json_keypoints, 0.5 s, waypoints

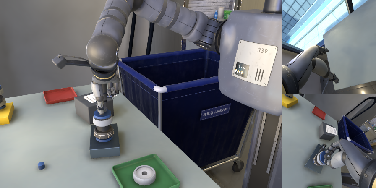R 526 -191 145, 0 0 -100, -39 -92 0, 19, tips 16 30 125, 24 64 125, 6 65 125, -10 40 64, -21 39 58. L 466 363 229, 0 0 -100, -100 0 0, 96, tips 15 12 123, 21 -106 124, 4 -106 125, -13 -107 122, -28 -104 102. Base. Camera 764 430 465, -48 -79 -39, -85 52 -1
{"right": {"points": [525.9, -190.6, 264.9, 533.6, -173.0, 144.9, 518.4, -209.3, 145.0], "thumb": [16.3, 30.2, 124.6], "index": [23.5, 64.1, 125.5], "middle": [5.8, 64.9, 125.2], "ring": [-9.6, 40.3, 64.0], "little": [-21.1, 39.3, 57.8]}, "left": {"points": [466.4, 363.0, 348.8, 408.3, 362.9, 228.8, 524.3, 363.0, 228.7], "thumb": [15.0, 12.0, 123.1], "index": [21.1, -105.7, 124.2], "middle": [4.0, -106.2, 125.3], "ring": [-12.6, -106.9, 121.5], "little": [-28.2, -104.4, 102.2]}, "base": [0.0, 0.0, 0.000]}

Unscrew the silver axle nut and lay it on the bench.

{"right": {"points": [525.7, -192.1, 265.6, 519.5, -182.4, 145.6, 532.5, -202.2, 145.7], "thumb": [16.3, 48.2, 118.6], "index": [22.5, 55.1, 122.5], "middle": [5.8, 54.9, 121.2], "ring": [-9.4, 40.0, 58.3], "little": [-20.6, 39.4, 53.2]}, "left": {"points": [465.9, 362.6, 349.2, 407.9, 362.6, 229.2, 523.9, 362.7, 229.2]}}
